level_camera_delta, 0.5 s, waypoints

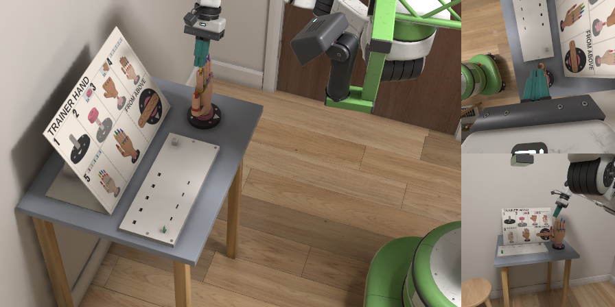R -45 1384 1498, -13 91 -40, -95 0 32, 2. Base. Camera 1641, 2 76 65, 100 -3 0

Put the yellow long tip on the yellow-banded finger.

R500506500500501500499 B500500500
